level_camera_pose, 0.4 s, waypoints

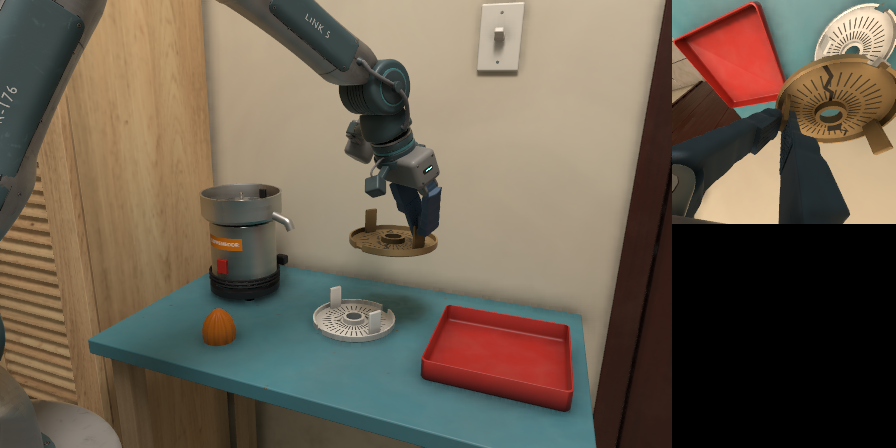R 142 237 782, 36 90 25, -56 0 83, 5. Camera 439, 0 28 96, 100 0 0
R536559446536590525444500583005

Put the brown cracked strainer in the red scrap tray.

R554574433540589521454499589000
